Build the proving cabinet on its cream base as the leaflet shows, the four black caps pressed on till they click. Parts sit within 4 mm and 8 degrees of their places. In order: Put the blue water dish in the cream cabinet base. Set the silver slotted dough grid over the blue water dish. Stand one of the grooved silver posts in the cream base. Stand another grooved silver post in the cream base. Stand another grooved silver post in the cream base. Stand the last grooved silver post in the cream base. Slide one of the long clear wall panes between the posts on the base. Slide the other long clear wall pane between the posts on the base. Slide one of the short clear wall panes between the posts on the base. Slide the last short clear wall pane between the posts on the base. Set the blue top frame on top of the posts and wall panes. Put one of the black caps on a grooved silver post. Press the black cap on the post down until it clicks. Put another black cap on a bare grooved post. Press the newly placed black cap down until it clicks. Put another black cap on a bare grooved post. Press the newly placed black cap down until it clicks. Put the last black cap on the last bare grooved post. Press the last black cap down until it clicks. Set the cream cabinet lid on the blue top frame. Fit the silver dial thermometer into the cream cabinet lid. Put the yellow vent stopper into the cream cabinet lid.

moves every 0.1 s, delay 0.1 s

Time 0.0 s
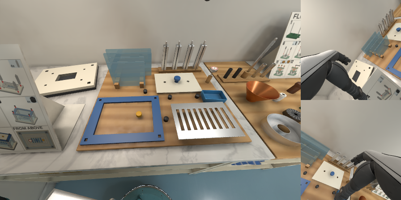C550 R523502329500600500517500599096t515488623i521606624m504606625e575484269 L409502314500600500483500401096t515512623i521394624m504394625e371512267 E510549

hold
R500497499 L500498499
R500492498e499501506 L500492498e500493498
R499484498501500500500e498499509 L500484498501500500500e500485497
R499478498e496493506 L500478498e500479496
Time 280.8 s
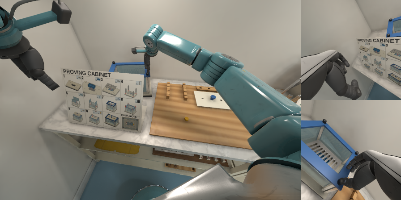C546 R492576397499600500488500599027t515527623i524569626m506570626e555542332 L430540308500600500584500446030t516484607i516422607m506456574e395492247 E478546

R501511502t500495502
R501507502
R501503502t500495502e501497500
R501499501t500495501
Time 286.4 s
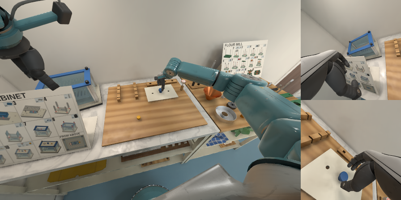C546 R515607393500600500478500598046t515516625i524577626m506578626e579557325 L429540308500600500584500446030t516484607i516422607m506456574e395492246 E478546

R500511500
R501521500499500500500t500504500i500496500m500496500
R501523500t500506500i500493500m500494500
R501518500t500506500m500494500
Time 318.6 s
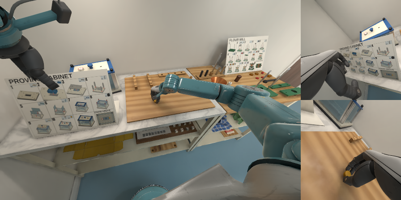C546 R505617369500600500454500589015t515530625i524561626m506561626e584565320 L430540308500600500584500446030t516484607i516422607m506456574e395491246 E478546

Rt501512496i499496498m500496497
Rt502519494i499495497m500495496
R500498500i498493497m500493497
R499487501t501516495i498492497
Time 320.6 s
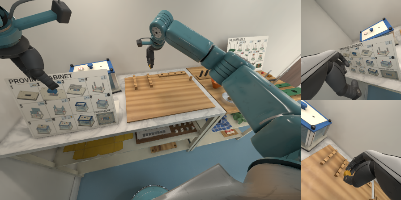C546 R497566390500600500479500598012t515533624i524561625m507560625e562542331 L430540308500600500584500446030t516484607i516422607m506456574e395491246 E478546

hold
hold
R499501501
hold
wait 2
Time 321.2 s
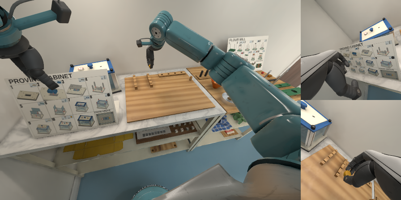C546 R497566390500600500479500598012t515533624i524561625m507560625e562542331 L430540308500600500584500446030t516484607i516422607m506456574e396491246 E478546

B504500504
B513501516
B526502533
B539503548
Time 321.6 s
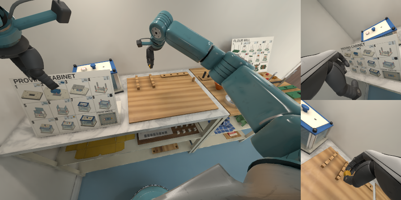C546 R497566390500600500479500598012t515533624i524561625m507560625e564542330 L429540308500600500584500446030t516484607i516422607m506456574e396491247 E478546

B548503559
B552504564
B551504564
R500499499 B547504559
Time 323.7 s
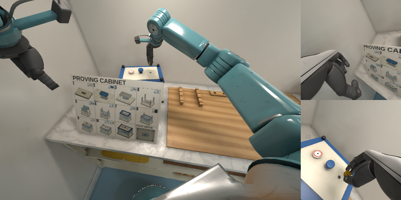C546 R497566395500600500486500599012t515533624i524561625m506560625e557540331 L430540308500600500584500446030t516484607i516422607m506456574e396491246 E478546

R500517502
R500510500
hold
hold
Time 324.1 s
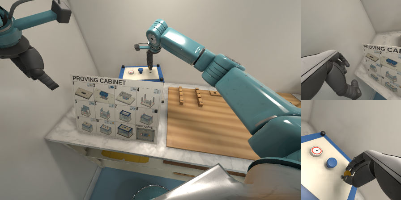C546 R496573397500600500488500599012t515533624i524561625m506560625e557544331 L430540308500600500584500446030t516484607i516422607m506456574e395491246 E478546

R500500500
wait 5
R501501499
R501503499
R501505499
R500506499
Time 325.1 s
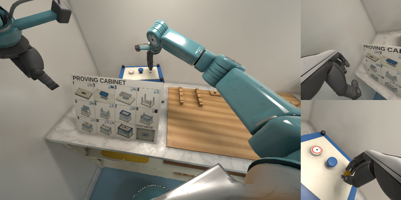C546 R497574397500600500488500599012t515533624i524561625m506560625e557544331 L430540308500600500584500446030t516484607i516422607m506456574e395491246 E478546

R500506499
R500506500
R500506500
R500506500
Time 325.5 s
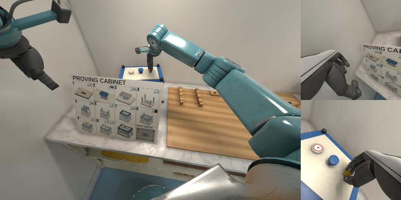C546 R497576396500600500488500599012t515533624i524561625m506560625e558546331 L430540308500600500584500446030t516484607i516422607m506456574e395491246 E478546

R500505500
R500505500
R500500500
hold
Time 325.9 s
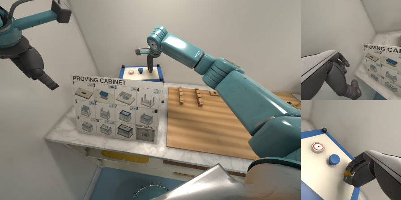C546 R497577397500600500488500599012t515533624i524561625m506560625e558547331 L430540308500600500584500446030t516484607i516422607m506456574e395491246 E478546

hold
hold
hold
hold
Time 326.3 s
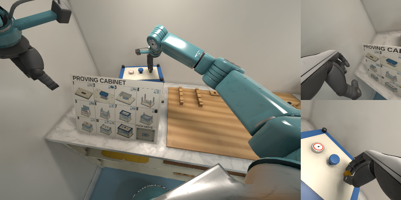C546 R497577396500600500488500599012t515533624i524561625m506560625e558546331 L430540308500600500584500446030t516484607i516422607m506456574e395491246 E478546

R500500500
R500499500
R500498500
hold
R499500501
R499502501
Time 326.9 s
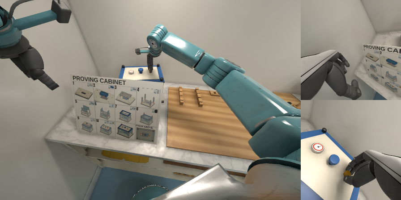C546 R497577396500600500488500599012t515533624i524561625m506560625e558546331 L430540308500600500584500446030t516484607i516422607m506456574e395491246 E478546

R499504500
R500505500
R500505500
hold
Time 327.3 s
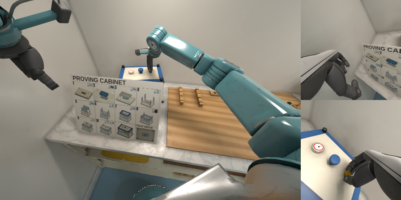C546 R496578397500600500488500599012t515533624i524561625m506560625e558547331 L430540308500600500584500446030t516484607i516422607m506456574e395491246 E478546

hold
hold
Rt501509498i499494499m500495498
Rt500502500i500499500m500499500
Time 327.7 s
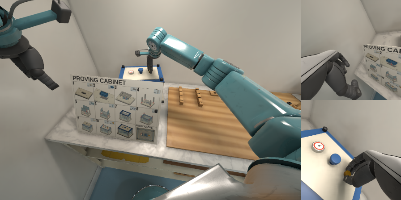C546 R496579397500600500488500599012t515533624i524561625m506560625e558547331 L430540308500600500584500446030t516484607i516422607m506456574e395491246 E478546

Rt500499500i500501500m500501500
Rt500499500i500502500m500502500
Rt500499500i500502500m500502500
Rt500498500i500502500m500502500
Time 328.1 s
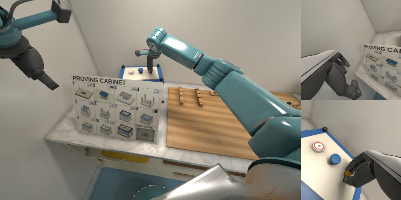C546 R496579397500600500488500599016t515531625i524563626m506562625e558547331 L430540308500600500584500446030t516484607i516422607m506456574e395491246 E478546

Rt500494500i500506500m500508500
Rt500492500i500507500m500509500
Rt500494500
hold
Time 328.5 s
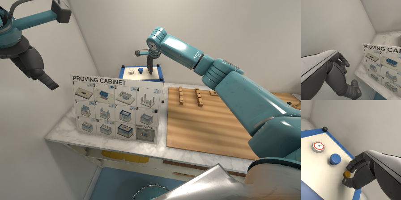C546 R496579397500600500488500599030t515524625i524569626m506570626e558547331 L430540308500600500584500446030t516484607i516422607m506456574e395491246 E478546

Rm501501500
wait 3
R500497500t500497500i500503500m500503500
R501486500t500491500i500509500m500508500
R501474500t500486500i500514500m500513500
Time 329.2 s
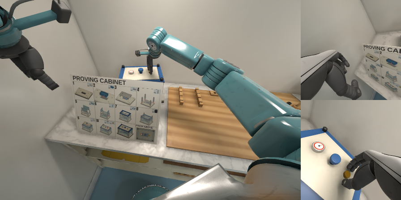C546 R496578397500600500488500599034t515522625i524571626m507572626e558547331 L430540308500600500584500446030t516484607i516422607m506456574e395491246 E478546

R500463499t500483500i500516500m500516500
R504458496t500482500i500517500m500517500
R515460489t500483500i500517500m500518500
R527468481t500484498i500515498m500516499
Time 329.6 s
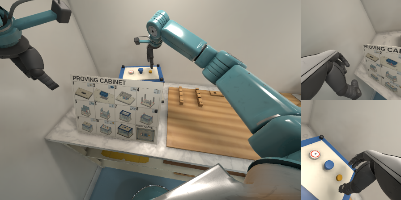C546 R497564396500600500488500599071t515504625i524590626m507590626e556540331 L430540308500600500584500446030t516484607i516422607m506456574e396491246 E478546

R536478474i500509498e540495494
R540486471500500500500e546497491
R541489470e546500488
R540490470
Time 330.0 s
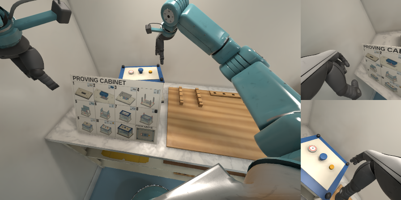C546 R511554386500600501488499599096t515488623i524604625m507606625e572538329 L430540308500600500584500446030t516484607i516422607m506456574e395491246 E478546

R538491472
R534492474
R529494478
R524495483
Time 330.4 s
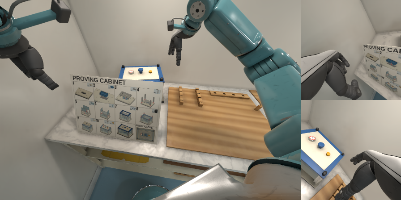C546 R527549374500600501488499599096t515488623i524606624m507606625e588538323 L430540308500600500584500446030t516484607i516422607m506456574e395491246 E478546

R518496487
R512497491
hold
R501500499
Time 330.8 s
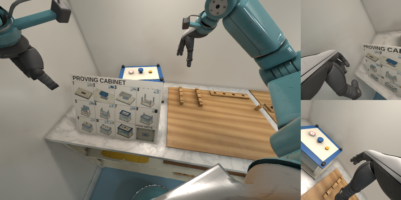C546 R535548368500600500488500599096t515488623i524606624m507606625e595538319 L430540308500600500584500446030t516484607i516422607m506456574e395491246 E478546

hold
hold
hold
hold
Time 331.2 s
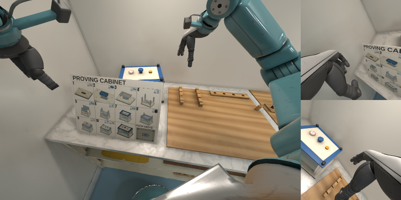C546 R535548368500600500488500599096t515488623i524606624m507606625e595538319 L430540308500600500584500446030t516484607i516422607m506456574e395491246 E478546

hold
hold
hold
hold
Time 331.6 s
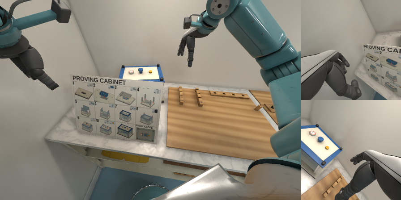C546 R535548368500600500488500599096t515488623i524606624m507606625e595538319 L430540308500600500584500446030t516484607i516422607m506456574e396491246 E478546

hold
hold
hold
hold
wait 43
done
